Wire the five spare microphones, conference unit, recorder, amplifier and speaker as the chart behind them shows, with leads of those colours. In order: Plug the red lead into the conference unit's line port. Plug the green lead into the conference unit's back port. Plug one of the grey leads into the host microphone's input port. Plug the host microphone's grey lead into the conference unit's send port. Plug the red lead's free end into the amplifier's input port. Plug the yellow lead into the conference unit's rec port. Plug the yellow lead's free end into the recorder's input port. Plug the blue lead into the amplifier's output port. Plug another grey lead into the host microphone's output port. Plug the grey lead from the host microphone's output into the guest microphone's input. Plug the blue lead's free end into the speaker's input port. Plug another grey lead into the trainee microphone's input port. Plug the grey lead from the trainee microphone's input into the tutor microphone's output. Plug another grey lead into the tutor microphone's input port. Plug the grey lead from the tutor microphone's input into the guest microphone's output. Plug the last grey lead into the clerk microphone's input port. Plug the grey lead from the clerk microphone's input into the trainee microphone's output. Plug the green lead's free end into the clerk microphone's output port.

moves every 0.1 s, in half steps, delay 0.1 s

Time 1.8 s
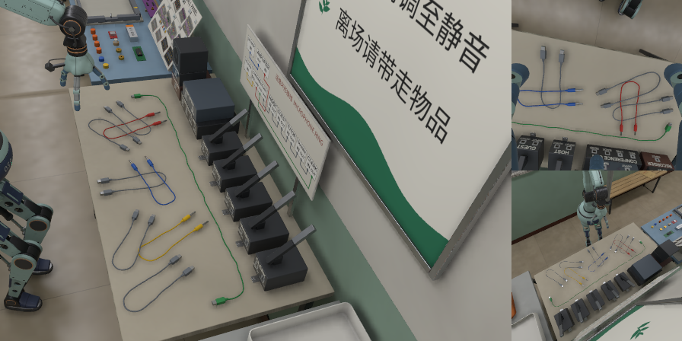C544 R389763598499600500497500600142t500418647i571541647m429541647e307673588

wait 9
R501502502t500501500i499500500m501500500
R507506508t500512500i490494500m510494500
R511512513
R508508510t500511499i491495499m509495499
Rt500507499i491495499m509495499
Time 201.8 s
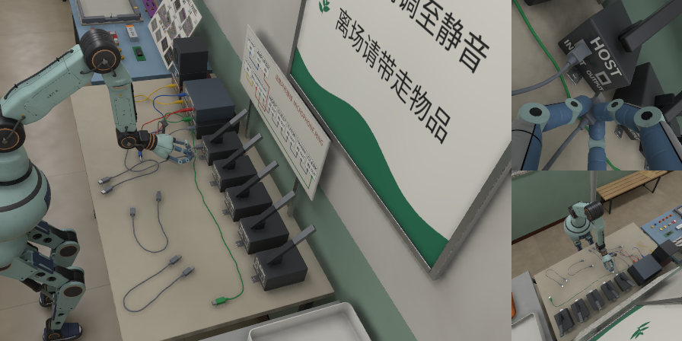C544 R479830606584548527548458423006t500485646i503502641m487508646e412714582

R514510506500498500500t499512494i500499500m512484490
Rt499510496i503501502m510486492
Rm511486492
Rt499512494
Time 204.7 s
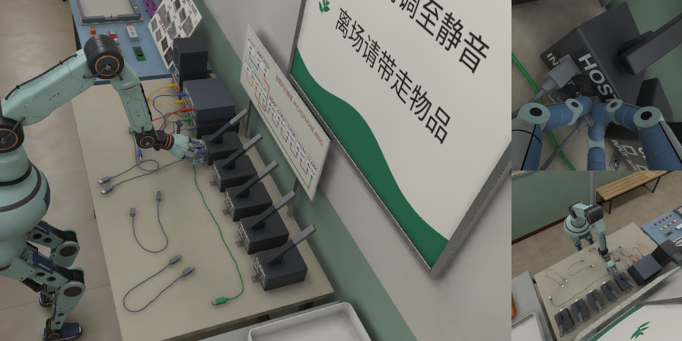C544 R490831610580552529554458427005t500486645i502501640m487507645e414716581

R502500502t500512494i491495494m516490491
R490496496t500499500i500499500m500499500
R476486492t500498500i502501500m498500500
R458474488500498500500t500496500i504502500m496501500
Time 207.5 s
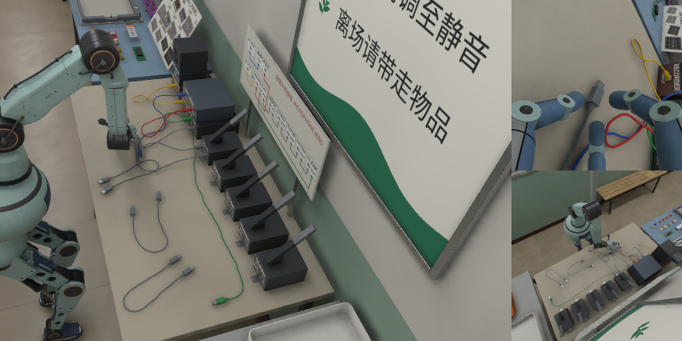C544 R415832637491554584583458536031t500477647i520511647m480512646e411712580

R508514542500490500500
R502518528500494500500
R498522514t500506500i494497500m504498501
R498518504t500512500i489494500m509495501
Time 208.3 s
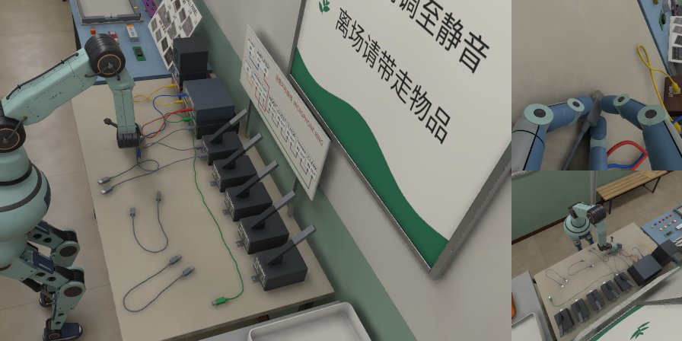C544 R416838645486554583581458541014t500486647i511506646m486511648e413718585

R500504500t500511494i487493491m516488490
Rt500511494i490494493m515487490
hold
hold
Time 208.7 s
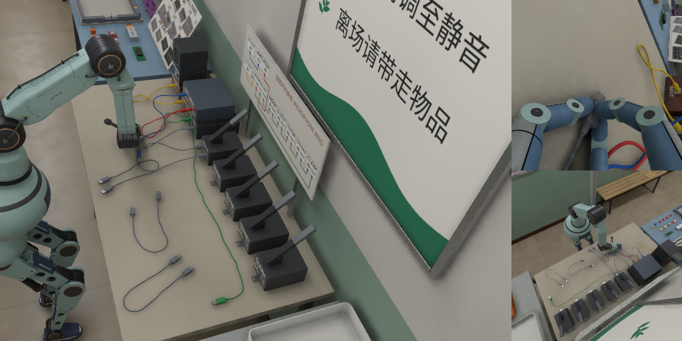C544 R416838645486554583581458541008t500487645i505503642m487511646e413718585

R500484498
R500462496
R498432488t500509495i495497497m512488492
R494412478500498500500t500507497i498499499m509490494
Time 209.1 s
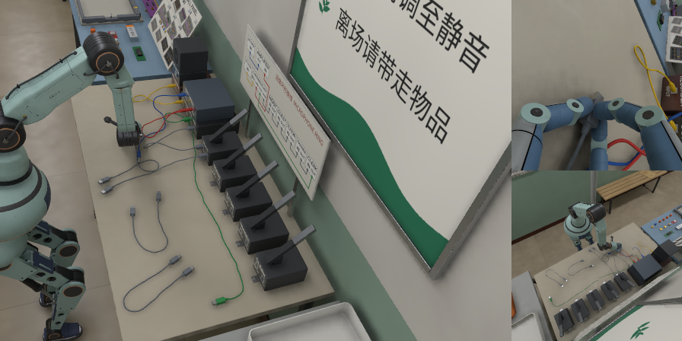C544 R416834644486554583581458541007t500487645i504502641m487511646e411715584

R490406466500496500500m510489494
R488408454500496500500t500510495i496498497m511488492
R486412446500496500500t500512494i494497496m513487491
R486416444500494500500i493497496m514487491
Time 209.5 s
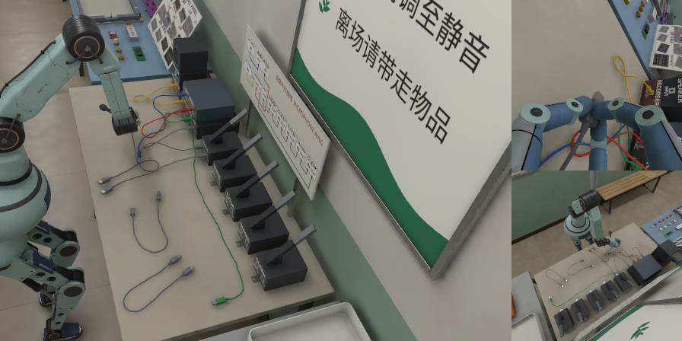C544 R414813636485554583580457542007t500486646i504502641m487510646e396694572

R492420436t500513493i494497496
R500428428
R514444420500502500500
R530458412500504500500
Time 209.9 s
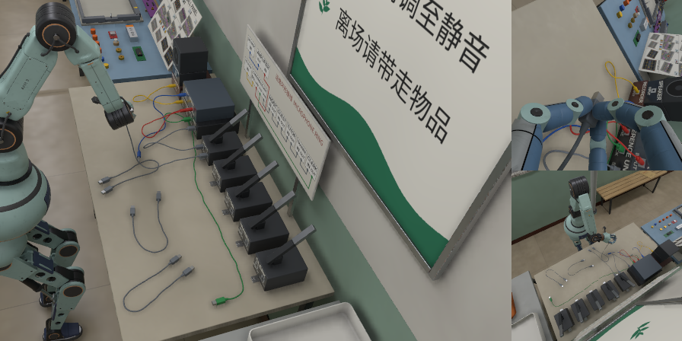C544 R412798624484554583579457544007t500486645i504502641m487509646e386685563

R544480412500508502500
R554496412500512500500
R558506414500518500500
R560510414500524500500i494496496m513486490
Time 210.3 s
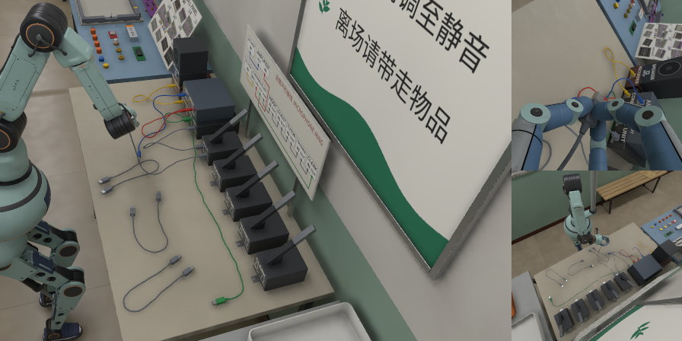C544 R423792602491554584582457537007t500486645i504502641m487509646e385683553

R558510414500528500500
R558510414498534500500
R558510414498542500500
R558510418500546498500
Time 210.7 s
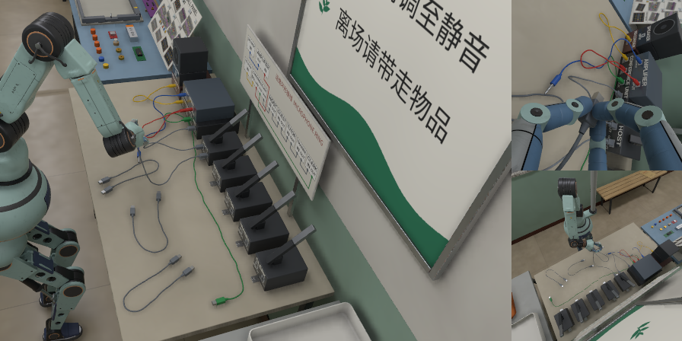C544 R436794584510554584589457517007t500486645i504502641m487509646e388685546

R560514420500550498500
R566522428500554500500
R572534454500556500500
R576544480500558498500t499513493i495496496m513486491
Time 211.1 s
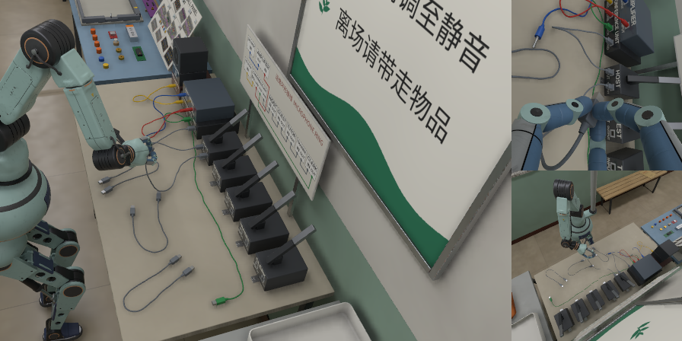C544 R450798568540554574589457483007t500486645i503502641m487509646e391687541

R566550508500554498500
R556552524500550500500
R548550534500546500500
R542548540498544500500
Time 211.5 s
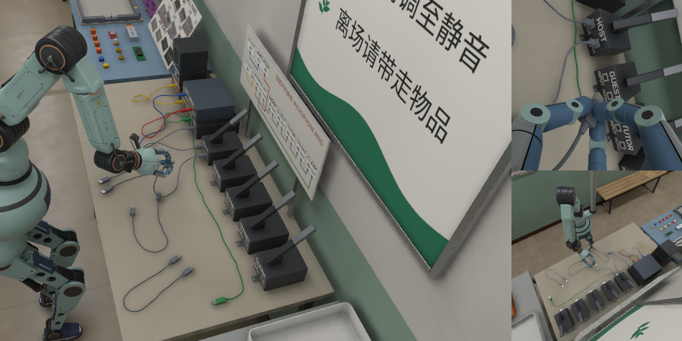C544 R463807568562553557578457455007t500486645i503501640m486509646e397691545

R542548542498542500500
R546550544500542500500
R552554546500544498500t499514492i496497497
R556558548500544498500
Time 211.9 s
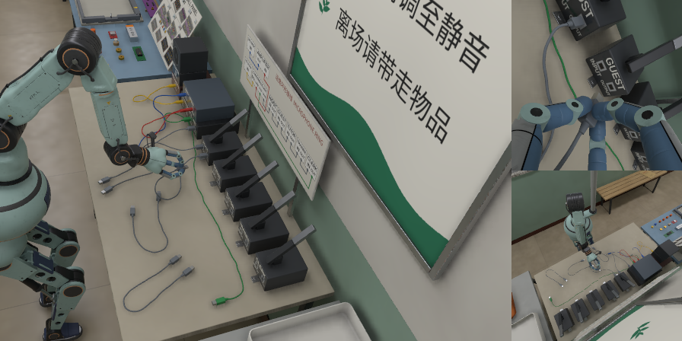C544 R475819577578554532558457431006t500486645i503501640m486509646e408701561

R556556544500534500500
R554550538500522500500
R542538526500512500500
R528522514
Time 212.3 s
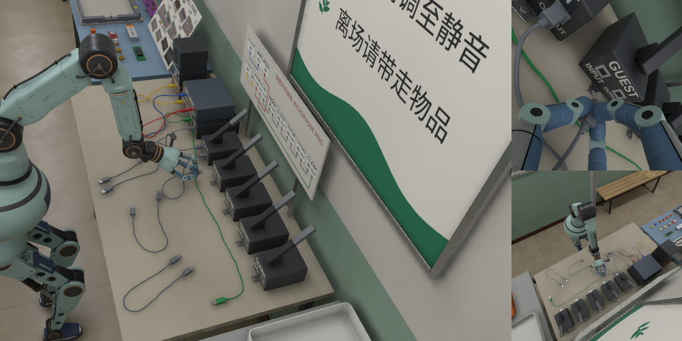C544 R487830585583554514542457420006t500486645i503501640m486509646e414712572

R514510506t499512494i500498500m510487493
Rt499510495i503500502m508489495
Rt499510495
Rt499510494i502500501m508489494
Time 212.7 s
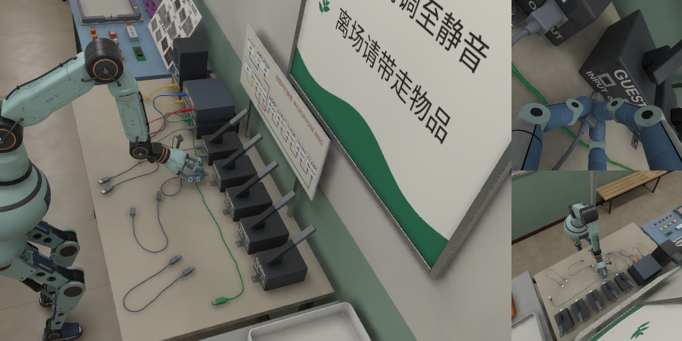C544 R490832586583554513541457420008t500486645i505501641m486509646e415714572

Rt499510495
Rt499507497i499501500m508491495
Rt499505498i500502501m507493496
hold
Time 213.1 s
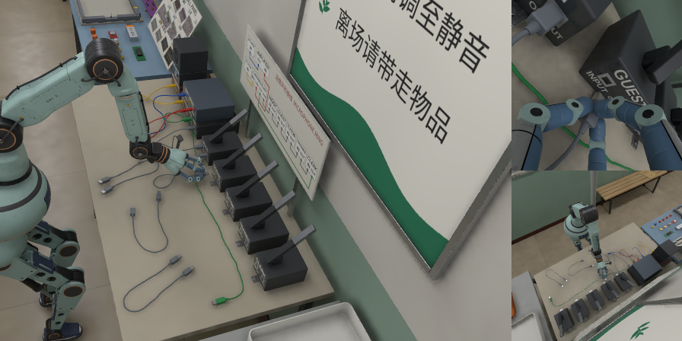C544 R490832586583554513541456420008t500486645i506501642m486509646e415714572

R504500502498498498500
R508496506498494496500m506493496
R510494508498492496500
R512494508498492494500
